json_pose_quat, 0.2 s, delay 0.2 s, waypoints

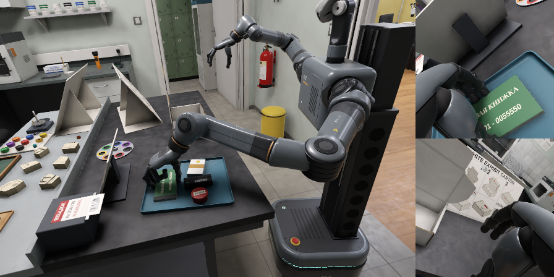R 488 -289 247, 20 0 -98, 98 0 20, 73, tips 17 2 124, 28 91 125, 6 92 125, -17 92 121. L 689 336 20, 0 1 -100, -99 -15 -1, 63, tips 16 -7 124, 27 -86 125, 6 -86 124, -13 -40 60. Base. Camera 498 936 500, 6 -87 -48, -100 -2 -8
{"right": {"position": [0.488, -0.289, 0.247], "rotation": [0.069, 0.703, 0.704, 0.071], "gripper": 0.073, "thumb": [0.017, 0.002, 0.124], "index": [0.028, 0.091, 0.125], "middle": [0.006, 0.092, 0.125], "ring": [-0.017, 0.092, 0.121]}, "left": {"position": [0.689, 0.336, 0.020], "rotation": [0.005, -0.758, 0.652, 0.001], "gripper": 0.063, "thumb": [0.016, -0.007, 0.124], "index": [0.027, -0.086, 0.125], "middle": [0.006, -0.086, 0.124], "ring": [-0.013, -0.040, 0.060]}, "base": [0.000, 0.000, 0.000]}

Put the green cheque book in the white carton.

{"right": {"position": [0.488, -0.290, 0.247], "rotation": [0.069, 0.703, 0.705, 0.068], "index": [0.027, 0.091, 0.125], "middle": [0.006, 0.091, 0.125]}, "left": {"position": [0.686, 0.330, 0.057], "rotation": [0.005, -0.758, 0.652, -0.001], "gripper": 0.048, "thumb": [0.017, -0.027, 0.122], "index": [0.026, -0.076, 0.125], "middle": [0.006, -0.078, 0.123], "ring": [-0.013, -0.040, 0.058]}}
